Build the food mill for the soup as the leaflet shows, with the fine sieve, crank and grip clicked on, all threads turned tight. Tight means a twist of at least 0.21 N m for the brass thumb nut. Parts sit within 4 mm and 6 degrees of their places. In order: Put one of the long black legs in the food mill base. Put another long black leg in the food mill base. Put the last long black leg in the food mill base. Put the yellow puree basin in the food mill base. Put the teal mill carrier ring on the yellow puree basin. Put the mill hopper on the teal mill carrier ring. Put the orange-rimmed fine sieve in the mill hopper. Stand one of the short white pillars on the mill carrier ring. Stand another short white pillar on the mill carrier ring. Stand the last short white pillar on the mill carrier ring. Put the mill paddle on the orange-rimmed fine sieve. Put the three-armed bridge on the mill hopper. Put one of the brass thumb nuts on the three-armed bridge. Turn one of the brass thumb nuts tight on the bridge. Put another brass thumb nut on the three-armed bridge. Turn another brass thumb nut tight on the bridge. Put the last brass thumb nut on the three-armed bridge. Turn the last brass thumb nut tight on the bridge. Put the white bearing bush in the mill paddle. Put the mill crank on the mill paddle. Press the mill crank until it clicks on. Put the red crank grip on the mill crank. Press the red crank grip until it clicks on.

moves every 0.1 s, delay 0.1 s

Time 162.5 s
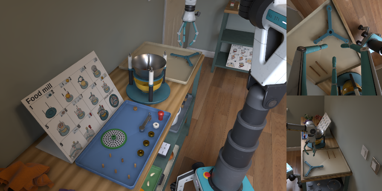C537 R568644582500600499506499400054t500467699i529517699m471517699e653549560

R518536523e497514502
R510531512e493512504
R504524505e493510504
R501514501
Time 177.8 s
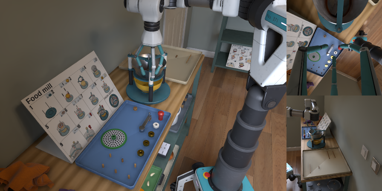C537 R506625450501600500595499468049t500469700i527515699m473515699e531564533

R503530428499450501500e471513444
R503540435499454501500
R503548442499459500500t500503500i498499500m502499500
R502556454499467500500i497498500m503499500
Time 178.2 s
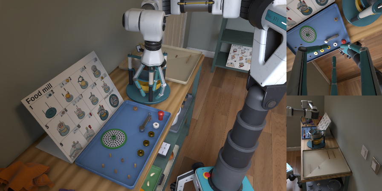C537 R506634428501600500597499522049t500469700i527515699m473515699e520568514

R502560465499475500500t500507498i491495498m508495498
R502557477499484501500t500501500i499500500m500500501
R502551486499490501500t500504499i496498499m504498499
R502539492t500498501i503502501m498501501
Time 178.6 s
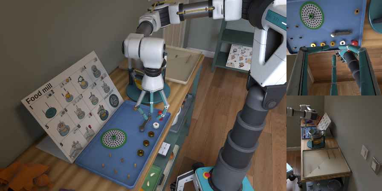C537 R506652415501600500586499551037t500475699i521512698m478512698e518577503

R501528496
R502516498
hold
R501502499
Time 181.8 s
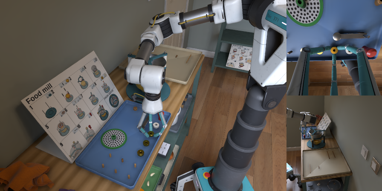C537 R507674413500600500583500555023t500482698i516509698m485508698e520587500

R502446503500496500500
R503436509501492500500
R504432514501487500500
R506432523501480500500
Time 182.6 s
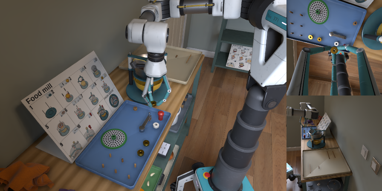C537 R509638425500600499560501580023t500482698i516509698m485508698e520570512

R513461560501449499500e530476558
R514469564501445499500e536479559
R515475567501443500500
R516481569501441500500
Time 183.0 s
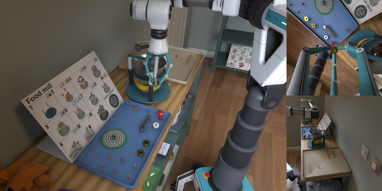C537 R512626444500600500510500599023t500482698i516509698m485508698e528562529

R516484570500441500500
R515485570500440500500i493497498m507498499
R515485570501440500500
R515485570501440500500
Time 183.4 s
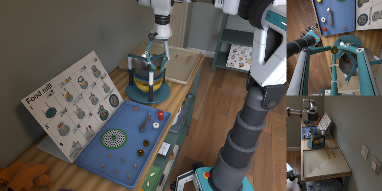C537 R516621467500600499449500586023t500482698i516509698m486509699e544559547

R515485570501440500500
R516486570501440499500
R516486570501440500500
R515486567501441500500
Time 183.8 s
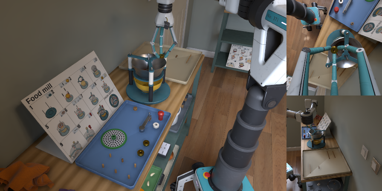C537 R521617489500600500408500538023t500482698i516509698m486509699e565556562

R514487563501444500500
R512491555501452500500
R510497545501461500500
R507504530501473500500
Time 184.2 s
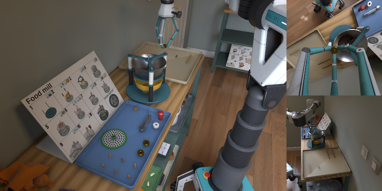C537 R525614509500600500402499482023t500482698i516509698m486509699e586554569

R504509516
R502508506
R501505501501497500500
hold
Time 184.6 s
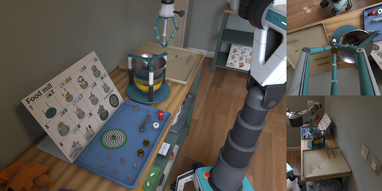C537 R526616515500600500406500465023t500482698i516509698m486509699e594553571

hold
hold
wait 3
Rm506496498
hold
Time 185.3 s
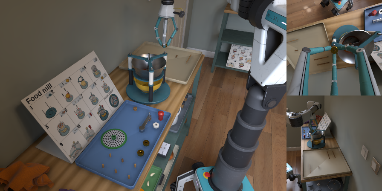C537 R526617515500600501407500464023t500482698i516509698m486509699e594553571

hold
R504504497
R506510495i493497498m507497497
R506513495
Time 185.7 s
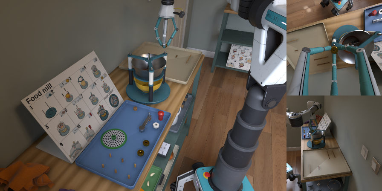C537 R526617515500600501407500464023t500482698i516509698m485508699e594553571

R505513496
R503511498
R502509499499500500500
R501506499
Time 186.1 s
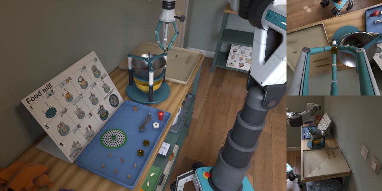C537 R527622514500600501407500464023t500482698i516509698m486508698e594553571

hold
hold
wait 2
R502501499i491496497m508497497
R502503499500504500500m509497497
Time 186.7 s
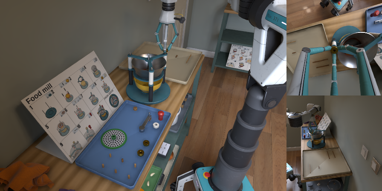C537 R527623514500600500407500464023t500482698i516509698m486508698e595553571

R502503499501525500500t500505499
R502501499501549500500
R502500498500568500500
R502498498500577500500t500504499
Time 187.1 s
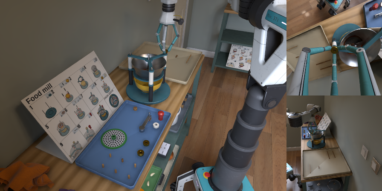C537 R527624514500600500401500483023t500482698i516509698m486509698e595553571

R502498498500581500500
R502498498500583500500
R502498498500583500500e504502501
R502498498500583500500
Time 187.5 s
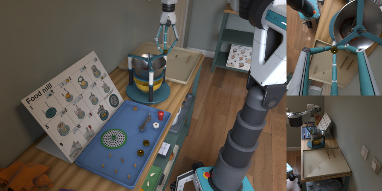C537 R527624514500600500422500563023t500482698i516509698m486509698e595553571

R502498497500583500500
R502498497501583500500i490497497m507495497
R501498497501583500500
R501499497501583500500
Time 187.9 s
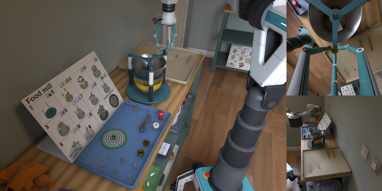C537 R528624514500600500500500600023t500482698i516509698m486509698e595554571

R501498498500584500500
R501498498500584500500
R501498498500584500500t500501500i493499498m504497499
R500498498501583500500t500502500i492498498m505497499
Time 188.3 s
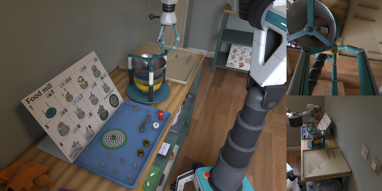C537 R528624513500600500578500563023t500482698i516509698m486509698e595554571

R500498498501583500500t500504499i491498497m507496498
R500499498500583500500t500502499i493499498m505497498
R500499499500583500500
R500498499500583500500
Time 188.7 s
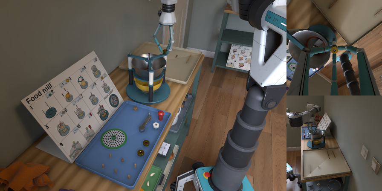C537 R527624513500600500598500479023t500482699i516510698m486509699e594553571

R500498499500583500500
R500498499500583500500
R501498500500584500500
R501498500500584500500
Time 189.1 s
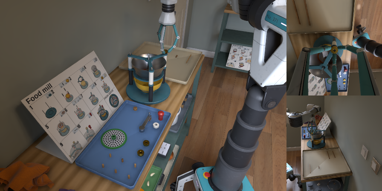C537 R527624513500600500545500411023t500481698i516510698m486509699e594553571

R501498500500584500500i493498498
R501498500500579500500t500503500i492498498m506497498
R502498499500558500500t500504499i491497497m507496497
R501498499500534500500t500505499i490497497m508496497
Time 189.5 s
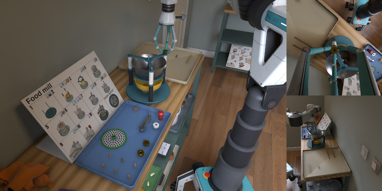C537 R527624514500600500458500409023t500482699i516510698m486509699e595553571

Rm508495497
hold
Ri490496497
Rm508496497
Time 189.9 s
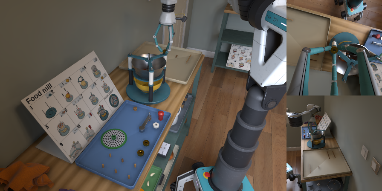C537 R527624514500600500434500425023t500482699i516510698m486508698e595553571

Rt500503499i493497498m506497498
Rt500501499i498499499m502499499
Rt500499500i500501500m499500500
Rt500499500i501501500m499501500
Rt500498500i501501500m498501500
Ri501501500
R502499499500496500500
R502499499500476500500t500499500i501500500m497501500
R502499499500451500500t500498501i502500501m497502501
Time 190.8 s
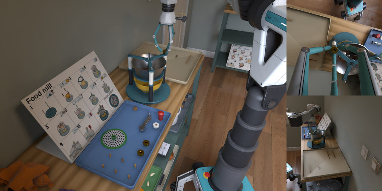C537 R527624514500600500434500425028t500479698i518511699m483510699e595553571

R501499498500432500500
R501499498500422500500i501501501
R501499498500419500500m499500500
R501499499500417500500
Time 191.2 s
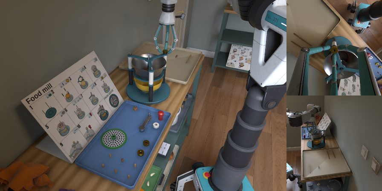C537 R527624514500600500488500401033t500477699i520511700m481511699e595552571

R502499499500417501500
R502499499500417501500
R502499499500417501500
R501498498500416500500
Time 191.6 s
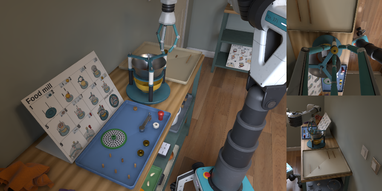C537 R527625514500600499570499428034t500477699i520512700m480511699e595552571

R501498498500416500500
R501499498500416500500
R501499499500417500500
R501499499500417501500e504501502
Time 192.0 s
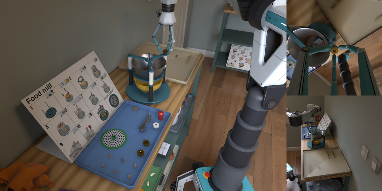C537 R527624514501600500600499510034t500477699i520512700m480511699e594552571

R501498499500417501500
R501498498500417501500
R502499498500417500500
R502499498500416500500
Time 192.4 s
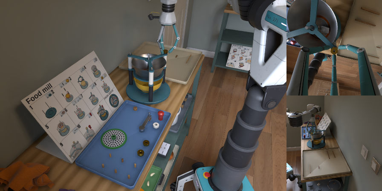C537 R527624514500600500555500584034t500477699i520512700m480511699e595553571

R502499499500416500500
R501499499500416500500
R501498499500417500500
R501499499500417500500
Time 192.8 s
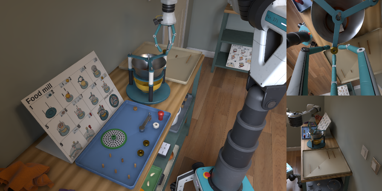C537 R527624514500600500468500595034t500477699i520512700m480511699e595552571

R501499499500417500500
R502499499500417500500t500503500i497498500m502499500
R502498498500416500500t500505500i495497500m504498500
R502498498500420500500t500505500i495497500m504498500
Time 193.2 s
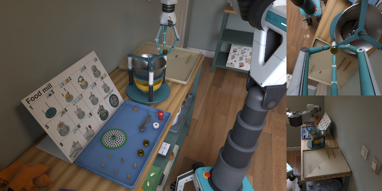C537 R527625514500600500406500535032t500478699i519511700m480511699e595552571

R501499498500441500500t500504500m504498500
R501499499500470500500t500503499i495497498m505498499
R501499499500510500500t500509497i487491495m514493495
R501499499500544500500t500516494i480486491m521489491e503502502
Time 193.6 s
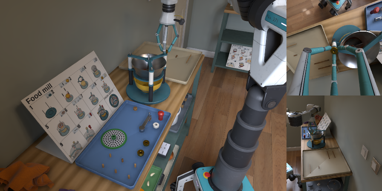C537 R527624514500600500406500467024t500482700i515510700m483509700e595552571

R501499499500567500500t500511496i486489494m515492494
R501498499500577500500i485491494m513490495
R501498498500581500500m512490495
R502498498500583500500
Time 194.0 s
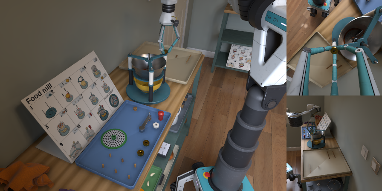C537 R527625514500600500402500522022t500483699i515508699m486510699e595553571

R502498498501583500500
R502498498501584500500
R501498498500584500500
R501498498500584500500t500512496i482489493m514488494
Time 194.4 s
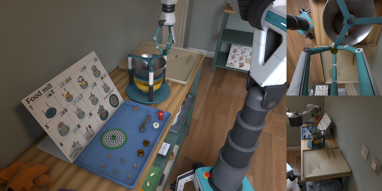C537 R527625514500600500456500590022t500483699i514509699m485510699e594553571

R502498499500583500500t500514495i480488492m516486493
R502498498500583500500t500512496i483489493m514488494
R501498498500583500500t500514495i481488492m516487493
R501498498500584500500t500516495i478487491m518486492
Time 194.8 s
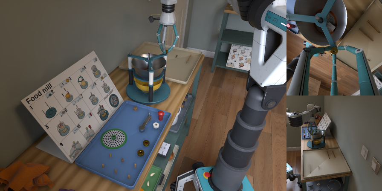C537 R527625514501600500542500591021t500483698i514509699m485509699e595552571

R501498498500584500500m518485492
R501498498501584500500e503501502
R501498498501583500500
R501498498500583500500
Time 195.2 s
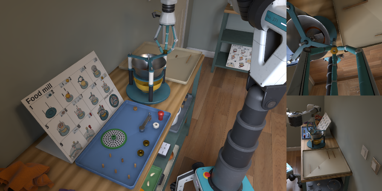C537 R527625514500600500597500523021t500483698i514509699m485509699e595552571

R501498498500583500500
R501498498500584500500
R501498498500584500500
R501498498500584500500
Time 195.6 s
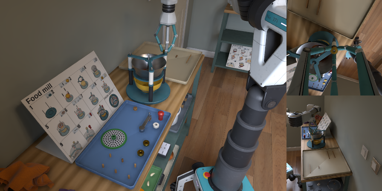C537 R527625514500600500579500439021t500483699i514509699m485508699e595552571

R501498499500584500500i480486491
R501498499500584500500
R501498499500583500500
R501498499500579500500
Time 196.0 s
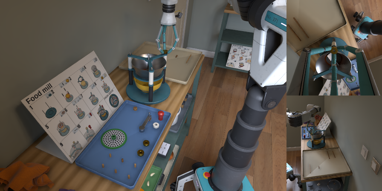C537 R527625514500600500501500400021t500483699i514508699m485508699e595552571

R501498499500558500500
R501498499500535500500
hold
hold
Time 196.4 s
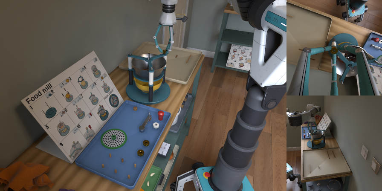C537 R527625514500600500437500422021t500483699i514508699m485508699e595552571

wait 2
Rt500512496i485489493m513489494
Rt500504499i495496498m505496498
Rt500499500i501500500m499500500
Rt500499500i501501500m499501500
Rt500498500i501501500m499501500
Rt500498500i501501500m498501500
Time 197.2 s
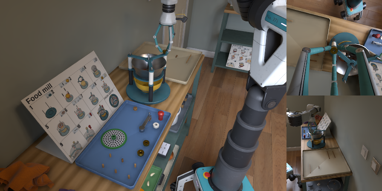C537 R527625514500600500433500426026t500481699i516510699m483510699e595552571

Rt500498500i502501500m498501500
hold
R501499499500496500500t500499500i503501500
R501499498500475500500t500499500m499500500e502502501
R501499498500451500500t500498500m499501500
R501499498500431500500
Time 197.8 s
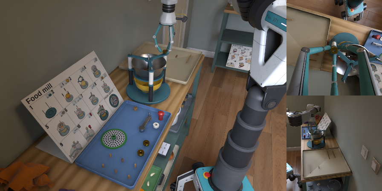C537 R527625514500600500438500422031t500478699i519511700m481511699e595552571

R501499499500422500500
R502499499500418500500
R502499499500417501500
R501498499500417501500
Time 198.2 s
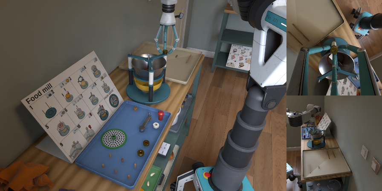C537 R527625514500600499510499401033t500477699i520511700m480512699e595552571

R501498499500417501500
R501498499500417500500
R501499498501416500500
R501499498500416500500
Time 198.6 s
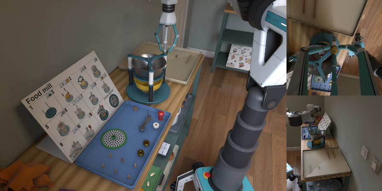C537 R527625514500600499584500445033t500477699i520511700m480512699e595552571

R501499498500416501500
R501499499500417500500
R502499499500417500500e504500501
R501498499500417500500
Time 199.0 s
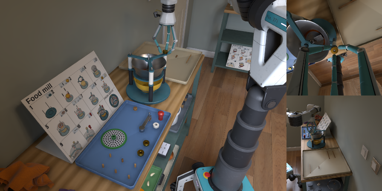C537 R527625514500600500595500532033t500477699i520511700m480512699e595552571

R501498499500416500500
R501498499500416500500
R501499499500416500500
R501499498500417500500
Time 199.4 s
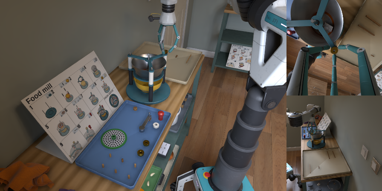C537 R527625514500600500534500594033t500477699i520511700m480512699e594553571

R501499498500417500500
R501499498500417500500
R501498499500416500500
R501499499500416500500
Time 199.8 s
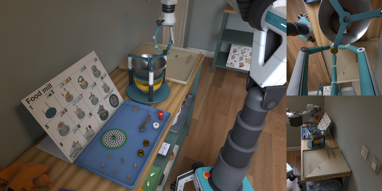C537 R527625514500600501448500585033t500477699i520511700m480512699e594552571

R502499499500416500500t500501501i497498500m501499501e505500501
R502499499500416500500t500504501i496497500m503498501
R501498499500421500500t500504500i496497500m504497500
R501498499500442500500t500506500i496498500m505497500
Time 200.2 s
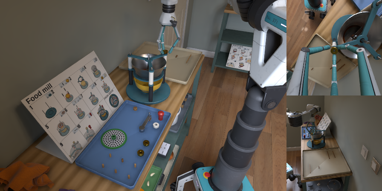C537 R527625514500600500401500512030t500478700i517510700m481511700e595552571

R501499499500470500500t500504499i494497498m506497498
R501499499500510500500t500509497i487492495m512493495
R501499499500543500500t500511496i485490494m515492494
R501499499500566500500m515492494
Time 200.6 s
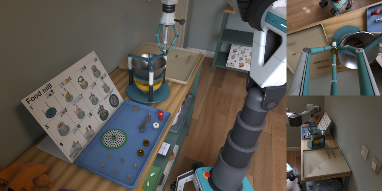C537 R527625514500600500405500469023t500482699i515509700m485509699e595552571

R501498498500577500500i484492494
R501498498500581500500i483493494m513490495
R501498498500583500500
R501498499500584500500
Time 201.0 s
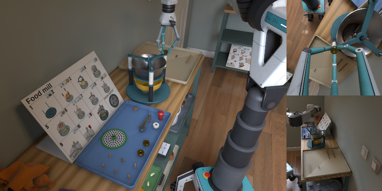C537 R527625514500600500409500542022t500483699i516508699m486509699e595552571

R502499499500584500500
R502499499500584500500
R502498498500583500500
R502498498500583500500e503500501
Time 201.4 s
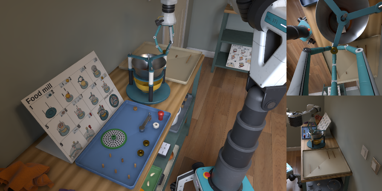C537 R527625514500600500476500597022t500483699i515509699m485509699e595552571

R502498498500583500500
R501498498500584500500t500511496i482492493m514490494
R501499498500584500500t500513495i480490492m516488493
R501499498500584500500t500514495i479490492m518488492
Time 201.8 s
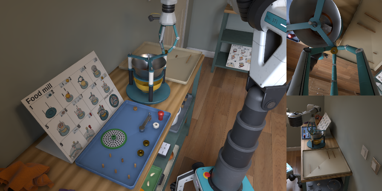C537 R527625514500600500561500579022t500483699i515509699m486509699e595552571

R502498498500583500500t500515495i477489491m520486491
R502498498500583500500
R501498498500583500500
R501498498500584500500
